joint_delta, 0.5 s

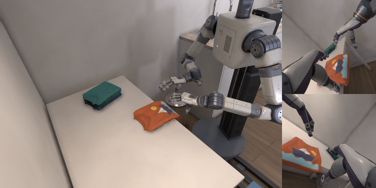R joints 21 21 -70 117 -45 -75 73, 485 6 858, 64 5 -77, 76 7 64, 96, tips 15 -12 123, 21 101 126, 3 106 125, -13 106 122, -28 104 102. L joints -7 33 -4 122 67 -45 -41, 476 167 870, 42 -33 -84, -53 66 -53, 96, tips 15 12 123, 21 -106 124, 4 -106 125, -13 -107 122, -28 -103 103. Torso joints 686. Base. Camera 829 910 1567, -14 -79 -59, -97 23 -8

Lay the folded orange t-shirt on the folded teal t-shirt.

R479444486423410472546500t500500501i500504498m500499500r500499500l500500500 L345410541533449661477500t500500500i500500500m501500500r500500500l500499500 B500500500
